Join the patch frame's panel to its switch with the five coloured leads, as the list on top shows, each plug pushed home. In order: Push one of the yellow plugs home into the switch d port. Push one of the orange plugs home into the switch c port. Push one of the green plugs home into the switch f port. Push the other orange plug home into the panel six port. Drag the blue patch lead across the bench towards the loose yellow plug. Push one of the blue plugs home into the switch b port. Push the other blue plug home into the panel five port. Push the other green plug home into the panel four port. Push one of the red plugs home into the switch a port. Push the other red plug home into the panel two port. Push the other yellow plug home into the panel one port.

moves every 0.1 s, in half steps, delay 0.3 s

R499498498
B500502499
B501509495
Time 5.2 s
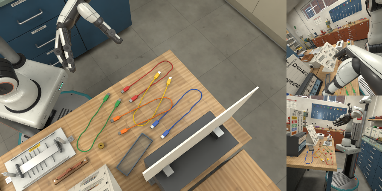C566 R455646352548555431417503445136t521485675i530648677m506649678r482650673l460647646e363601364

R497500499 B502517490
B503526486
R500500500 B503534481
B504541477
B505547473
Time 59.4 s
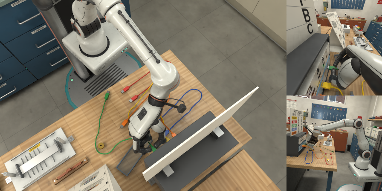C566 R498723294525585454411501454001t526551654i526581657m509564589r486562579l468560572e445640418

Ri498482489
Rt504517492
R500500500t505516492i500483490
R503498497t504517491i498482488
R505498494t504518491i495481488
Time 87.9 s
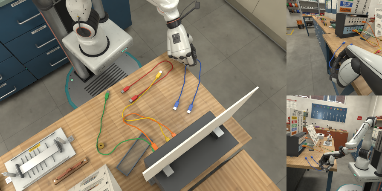C566 R545738401550586496493499400000t526557656i527573658m510564589r485561579l469559572e423631447

Rt502520488
Rt501516491i503484489m500500499r500501499l500501499
Rt501512493i503488492m500501498r500502498
Rt500510494i502489493m500500499r500501499
hold
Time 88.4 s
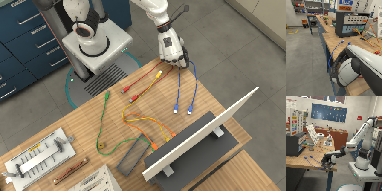C566 R540739401550586499497500400000t525557656i527573658m510564589r485561579l469559572e418630448

Rm500500501
Rt499508495i500493494m500499503r500499502l501499502
Rt499501497i499502497m499498509r500498506l501499504
Rt498494499i498510499m499500511r500496511l501498507
Rt499492500i499511500m499499513r500498507l501497507
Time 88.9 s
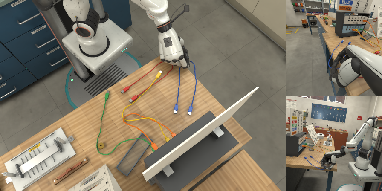C566 R540739401550587498497500400000t526556655i528573658m510564588r486562578l468560571e419630448

Rt499492501i499508501
Rm500499505r500500503l500500502
Rt500499500l500500502
Rr500500503l500500502
Rr500500503l501500502
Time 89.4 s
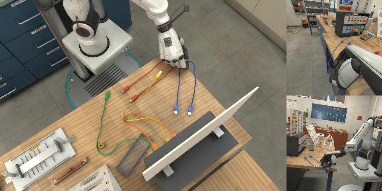C566 R540739401550587498497500400004t524549654i526585657m508562605r486558589l469556580e419630448

Rl501500502
Rr500499502
Rl500499501
hold
R498494499l501499501
R498488499
R497474497
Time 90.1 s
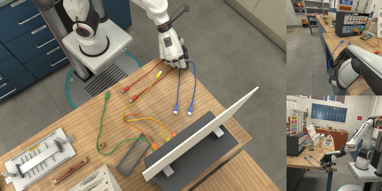C566 R540739401550587498497500400004t524548654i526585657m509562605r486557594l469556584e419630448

R497462495500504500500t500499500i499501500
R493460484500512500500t500498500i499502500
R489470472499520502500i500501500
R488476461497528503500t500497500i500503500
R488482456497534503500t500499500i500501500
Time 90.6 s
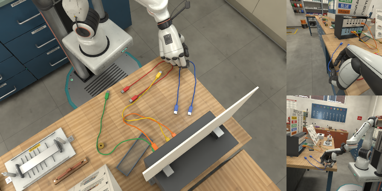C566 R539731398550587495490500400006t524547654i525587657m509562605r486557594l470555585e415630448

R486486451497536503500t500497501i499503500
R486488451497538503500
R488490453497538503500t500498500
R489492454497538503500
R489494454499538502500
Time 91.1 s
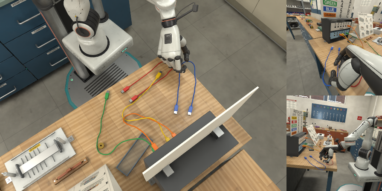C566 R535727385543588478459498409011t524543655i525590657m509562605r486557594l470555585e423631447

R488494456499538502500
R488496456496540502500
R490498457496538502500
R490500457499538502500
R490500457498538499500
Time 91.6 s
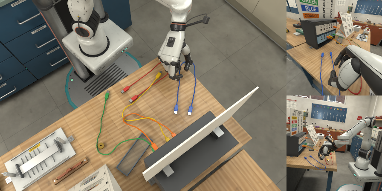C566 R532725372531588464429495429012t524543654i525590657m509562605r486557594l470555585e437633444

R491500458498538499500
R490502460498538499500
R490504460498536499500
R490504460497536497500
R490504462498536496500
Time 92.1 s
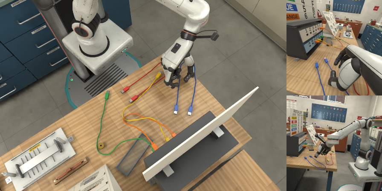C566 R529725362518588455410496456012t524543654i525590657m509562605r486557594l470555585e452638437

R490504462498536496500
R490506465498534496500
R490508468498530496500
R491512477498522496500
R495522485500512497500
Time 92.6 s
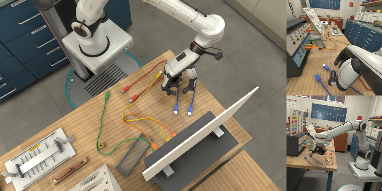C566 R526727351504587451401498489012t524543654i525590657m509562605r486557594l470555585e464646429

R497522495
R497518497
R497508500498500499500
R499502502
hold
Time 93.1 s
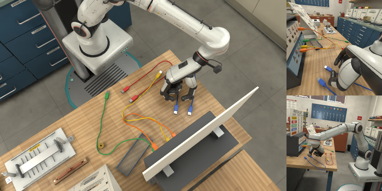C566 R525732347499587450400500501012t524543654i525590657m509562605r486557594l470555585e468649425

R497498500
hold
R497498497
R497500495
R495508485502502501500
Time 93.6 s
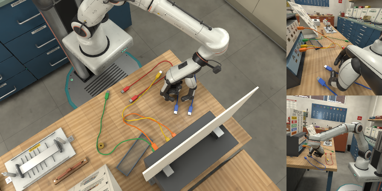C566 R525733347500586449400500501012t524543654i525590657m509562605r486557594l470555585e468649425

R493520478
R493528481
R493530486t500502500i500499500
R495524493501500498500t500506500i501495500
R497514497
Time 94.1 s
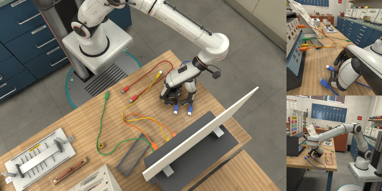C566 R524737344498587450400500502012t524543654i525590657m509562605r486557594l470555585e470652423

R497506500i500495500
R497506500500500500500i500495500
hold
Rt500498500i500500501
Rt500503498i501496498m500500499r500500498l500500499
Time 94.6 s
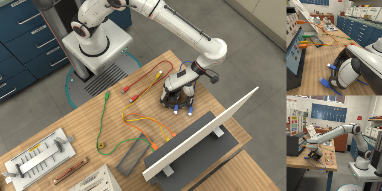C566 R524740342499587450400500502003t525549654i525584656m509561605r486557594l470555585e471652422

Rt501511495i502490494m500500496r500500496l500500497
Rt502518492i503484491m500500495r500500496l501500496
Rm500500495r500500496l501501496
Rt502517493i503483492m500500495r500500496l501501496
R497500500t501517493m500500496r500500496l501501496
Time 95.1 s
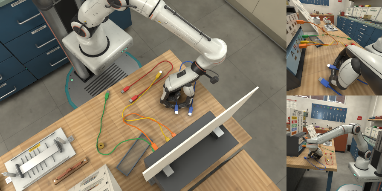C566 R524740342499587450400500502000t526550653i526582655m509562601r486557590l470555581e471652422

R497496500m500500496r500501496l500501497
R497486500m500500496r500501496l500501497
R497474500m500500496r500501496l500501497
R497464500500498500500t502512495i500487493m500500496r499501496l500501497
R497460497t502507497i499491495m500501496r499501496l500501497
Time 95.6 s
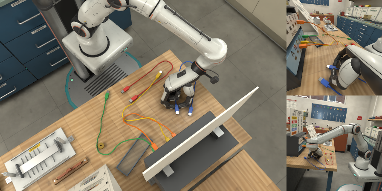C566 R524739342499587451400500502000t524551653i528581656m509562593r486557584l470557575e470652422

R493454486498492499500t502506498i500493496r499502498l500501498
R490450475498482496500t503508497i502492495m500502498r500502499l500501499
R486446464498474496500t502507497i501493496r500502499
R484450454498470496500t502509496i502491495m500501500r500502499
R482458448498466499500t502511495i502489494
